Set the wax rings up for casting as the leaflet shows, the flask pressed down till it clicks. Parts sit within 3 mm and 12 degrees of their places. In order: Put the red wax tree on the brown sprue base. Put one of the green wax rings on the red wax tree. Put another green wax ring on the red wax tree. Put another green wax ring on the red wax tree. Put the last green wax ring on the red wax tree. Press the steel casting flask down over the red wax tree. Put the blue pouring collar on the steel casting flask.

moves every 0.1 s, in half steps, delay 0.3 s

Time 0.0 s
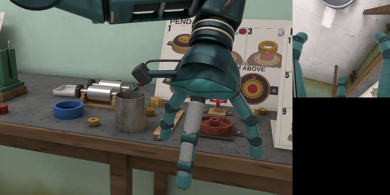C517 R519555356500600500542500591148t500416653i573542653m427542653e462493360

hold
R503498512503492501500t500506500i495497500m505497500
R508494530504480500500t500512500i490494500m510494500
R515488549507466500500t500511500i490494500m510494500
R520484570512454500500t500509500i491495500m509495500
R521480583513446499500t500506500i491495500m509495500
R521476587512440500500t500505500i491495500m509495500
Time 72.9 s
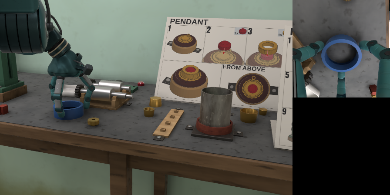C517 R444574464500600500407500463081t500452652i543525652m458524652e442513394

Rt500523495i473485492m528484492
Rt500524494i471483491m529483490
R500494500m528483491
R500486500
R502470499
R506452498
R509434498
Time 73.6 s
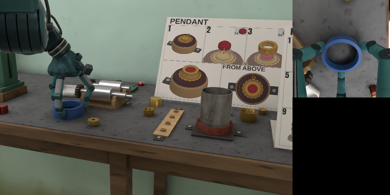C517 R444574464500600500407500463077t500454652i541524652m460523652e442513394

R513426497
R532430491
R554442484500502500500
R576464476
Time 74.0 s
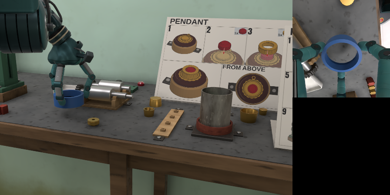C517 R445564464500600500407500463077t500454652i541524652m460523652e442513393

R592482473499504498500
R598490470499504498500
R598492470499504498500
R596492469
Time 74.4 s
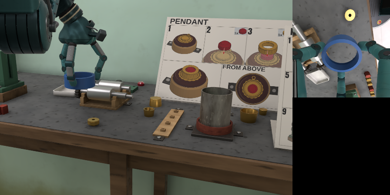C517 R456551461500600501407500464077t500454652i541524652m460523652e444514391

R595490470499502498500
R596490472500504500500
R598492470502504499500
R598492470500504497500
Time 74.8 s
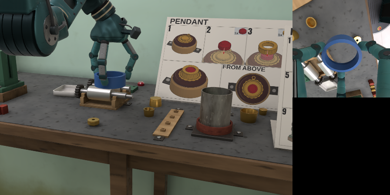C517 R478549455500600500406500467077t500454652i541524652m460523652e447514388

R596490472
R596490472499504498500
R598490470
R598490470500504497500
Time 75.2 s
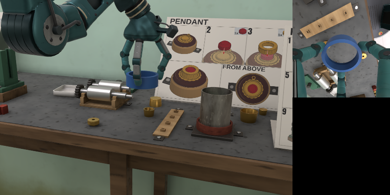C517 R499547448499600500405499469077t500454652i541524652m460523652e451514390

R596490472502504499500
R593492471502504499500
R585492473
R567492480499502498500
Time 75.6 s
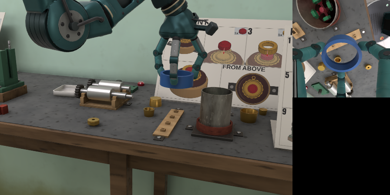C517 R521545442500600500404500472077t500454652i541524652m460523652e460512395

R545494486499502498500
R523496494
R506498498
hold
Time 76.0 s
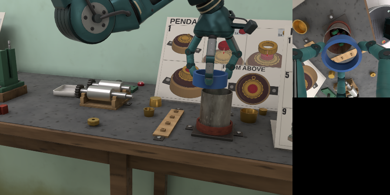C517 R540544437499600500403499474077t500454652i541524652m460523652e471508398

hold
R500512500
R500526500
R500528500
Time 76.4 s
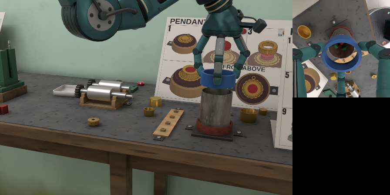C517 R543543436500600500403500474077t500454652i541524652m460523652e473508398

R498522501
R498520501
R500516500
R500510500
